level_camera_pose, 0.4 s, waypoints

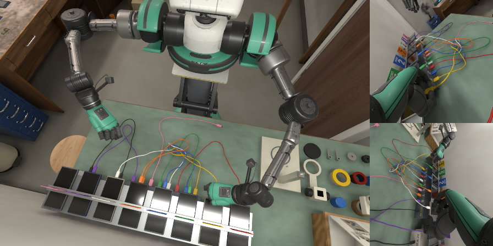R -291 673 259, -23 93 -30, 80 0 -60, 14, tips 17 27 106, 18 67 107, 6 44 74, -10 40 66, -22 39 59. L 115 792 63, -4 100 -4, 99 3 -15, 0, tips 16 -35 106, 19 -55 107, 6 -45 62, -10 -43 56, -22 -42 51. Base. Camera 909, 0 91 42, 100 0 0
R427668315477593470580500440014t500500500i500500500m500500500r500500500l500500500 L529698266496600496599503485000t500500500i500500500m500500500r500500500l500500500 B500500500

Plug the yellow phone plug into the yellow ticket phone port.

L529698265496600496599503488000t505480489i504518486m500500501
